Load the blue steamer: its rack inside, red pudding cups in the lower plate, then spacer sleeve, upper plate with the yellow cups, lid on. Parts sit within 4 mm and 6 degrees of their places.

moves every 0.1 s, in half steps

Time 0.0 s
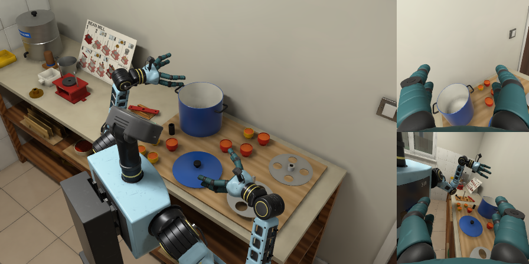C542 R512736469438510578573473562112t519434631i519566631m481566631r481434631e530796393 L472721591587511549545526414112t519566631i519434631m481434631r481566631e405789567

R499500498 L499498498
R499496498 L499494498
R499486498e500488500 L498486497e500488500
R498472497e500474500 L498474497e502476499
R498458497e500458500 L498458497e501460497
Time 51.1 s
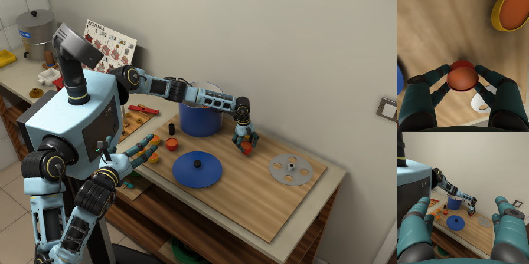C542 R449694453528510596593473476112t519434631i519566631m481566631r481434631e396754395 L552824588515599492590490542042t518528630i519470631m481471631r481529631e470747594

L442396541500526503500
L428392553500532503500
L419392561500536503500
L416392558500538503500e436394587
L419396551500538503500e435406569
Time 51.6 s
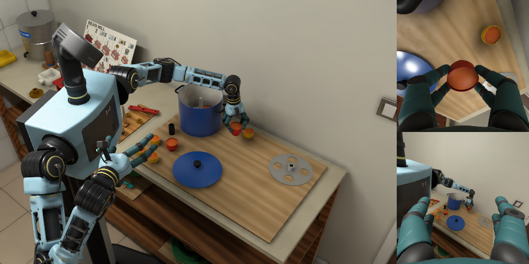C542 R449694453527510596593473476112t519434631i519566631m481566631r481434631e396754395 L538801600512599490597490521042t518528630i519471631m481471631r481529631e456732613

L424400544500540503500e434452545
L423406546500540503500e427506524
L416408558500542503500
L405420572500544503500
L395438578500546503500
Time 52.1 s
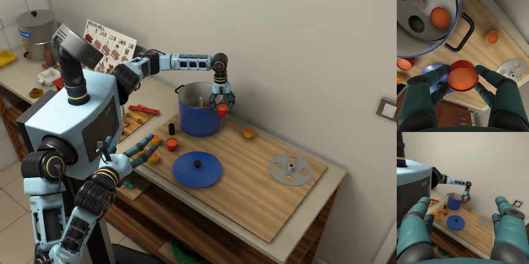C542 R449694453527510596593473476112t519434631i519566631m481566631r481434631e396754395 L522781610508599488599491492041t518528630i519471631m481471631r481529631e441731619

L391460580500548503500
L392480578499550502500
L394492577499550502500
L395498575499548502500
L408500565500542500500
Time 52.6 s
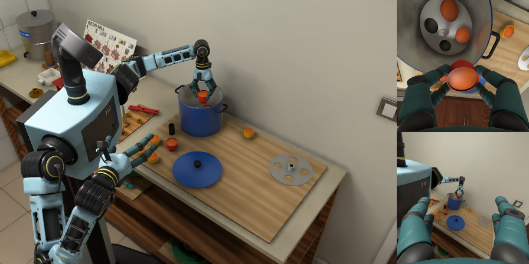C542 R449694453527510596593473476112t519434631i519566631m481566631r481434631e396754395 L500776627503599485590491458041t518528630i519471631m481471631r481529631e425737619

L425500553500534500500
L451500533500522500500
L474500517
hold
hold
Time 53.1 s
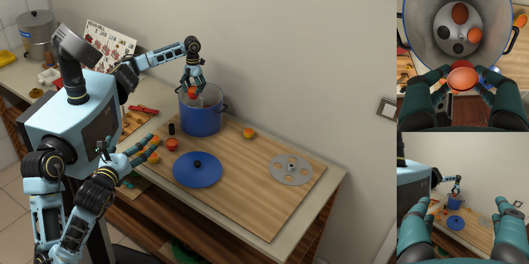C542 R449693453528510596593473476112t519434631i519566631m481566631r481434631e396754395 L490777634501599484583490444041t518528630i519471631m481471631r481529631e419737618

hold
hold
L497518498
L497542498
L495572496
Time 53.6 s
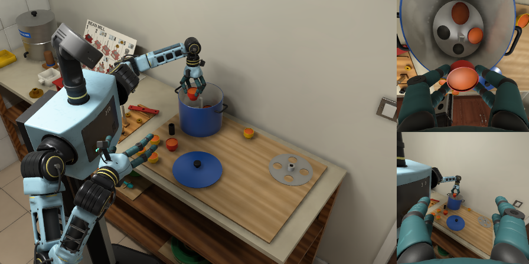C542 R449694453528510596593473476112t519434631i519566631m481566631r481434631e396754395 L490779634501599484583491444041t518528630i519471631m481471631r481529631e419738618

L494592498
L494606498500500500500
L494612498
L494612498
L496610499
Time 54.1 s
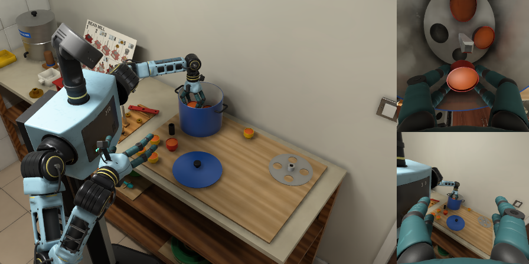C542 R449694453528510596593473476112t519434631i519566631m481566631r481434631e396754395 L490801634500599484583491444041t518528630i519471631m481471631r481529631e418742615

L495600496
L495588496
L495568496
L495552496
L496538499
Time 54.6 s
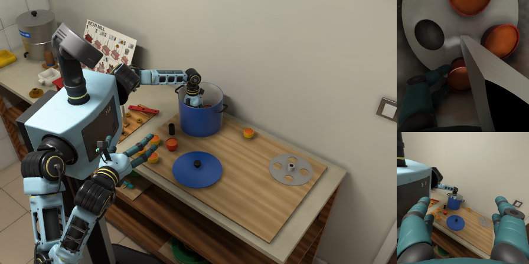C542 R449694453528510596593473476112t519434631i519566631m481566631r481434631e396754395 L489820633500599484582491444041t518528630i519471631m481471631r481529631e421746613

L496530499
L497520500
hold
hold
hold
Lt500495499i500510498m500509498r500491498
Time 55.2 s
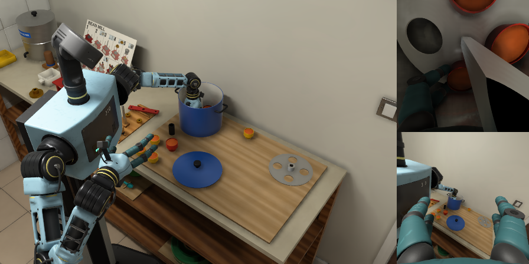C542 R449694453528510596593473476112t519434631i519566631m481566631r481434631e396754395 L489824633500599484582491444042t518529631i519470631m481471631r481529631e422747613

L497496500t500498500i500503500m500503500r500497500
Lt500501500i500499500m500499500r500501500
L497494500t500503500i500497500m500497500r500503500
L498480499t500504500i500496500m500496500r500504500
L498460499
L500428500e488484509
L500400503i500499500e483478512
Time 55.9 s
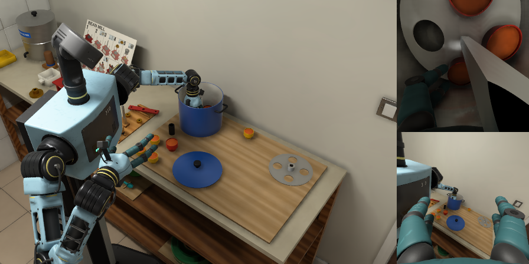C542 R449694453528510596593473476112t519434631i519566631m481566631r481434631e396754395 L490818633500599484583491444050t518533631i519466631m481467631r481533631e420745614

L500378503t500501500e483472515
L499366502e486468517
L497360495502504501500e490468515
L492364488502510501500
L480396471504524501500
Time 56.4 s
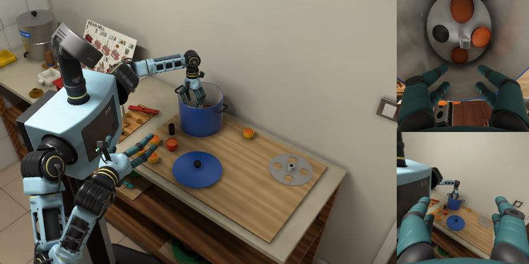C542 R449693453528510596593473476112t519434631i519566631m481566631r481434631e396754395 L490791633501599485581491443052t518534631i519466631m481467631r481533631e417739616

L471436456507536501500
L462470445509544502500
L459488442510548503500
L457496441510548503500
L457502441509548502500
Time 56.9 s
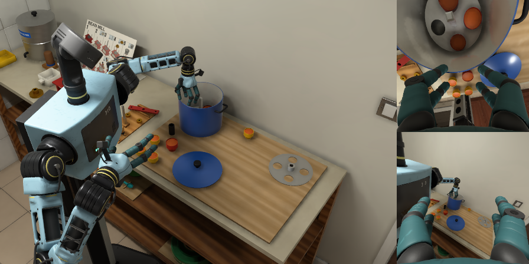C542 R449694453528510596593473476112t519434631i519566631m481566631r481434631e396754395 L483783623497600493561497421052t518534631i519466631m481467631r481533631e410737616

L457512441508548503500e464504487
L458526441506548505500e468518480
L459544442508548506500e471518479
L459560442508548506500e470524474
L459580442508548506500e471524472
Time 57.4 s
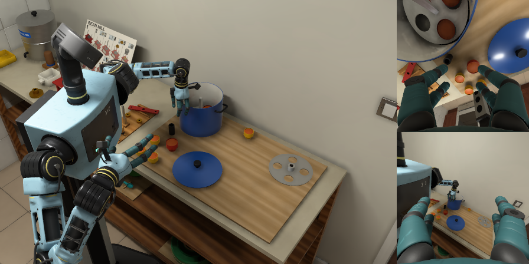C542 R449693453528510596593473476112t519434631i519566631m481566631r481434631e396754395 L475788613493600501534503406052t518534631i519466631m481467631r481533631e402740612

L459594442505548507500e472530468
L461604443505546507500e478528470
L462602445504544508500e485520480
L468586454505538507500e493508489
L475564465503528505500
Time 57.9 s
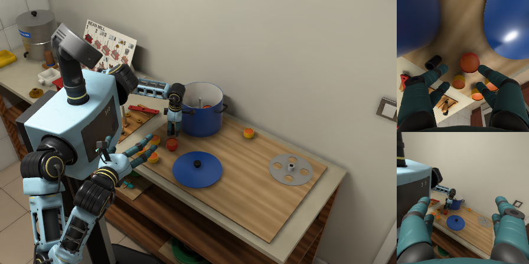C542 R449694453528510596593473476112t519434631i519566631m481566631r481434631e396754395 L466810600488599509497509400052t518534631i519466631m481467631r481533631e398745607

L485538480502516504500
hold
hold
L497500500
hold
hold
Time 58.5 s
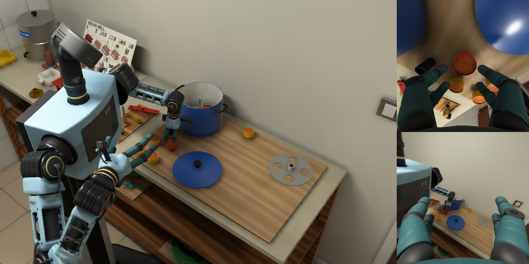C542 R449694453528510596593473476112t519434631i519566631m481566631r481434631e396754395 L464815598487599511490510401052t518534631i519466631m481467631r481533631e398744607

L497514500t500504500i500496500m500495500r500505500
L500530500
L500546500500500497500m500496500r500504500
L500552500
L499550502
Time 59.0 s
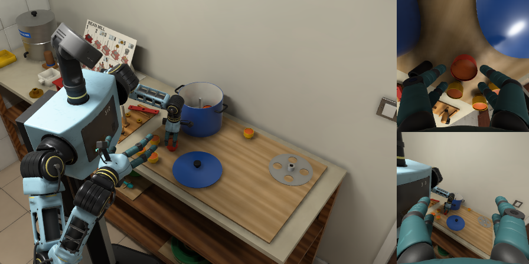C542 R449694453528510596593473476112t519434631i519566631m481566631r481434631e396754395 L465821598488599511490510401059t518537631i519463631m481462631r481538631e399746606

L497544500
L497530500
hold
hold
hold
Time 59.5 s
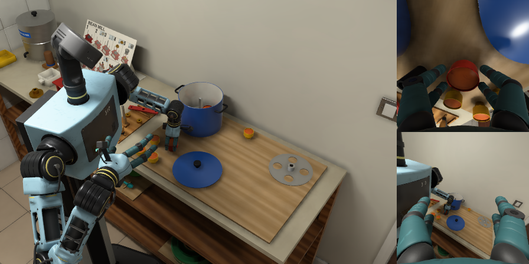C542 R449694453528510596593473476112t519434631i519566631m481566631r481434631e396754395 L464828598488599511490510401059t518537631i519462631m481462631r481538631e400747606

hold
Lt500495500i500505500m500505500r500495500
hold
Lt500495500i500505500m500505500r500495500
Lt500495500i500505500m500505500r500495500
Lt500495500i500505500m500505500r500495500
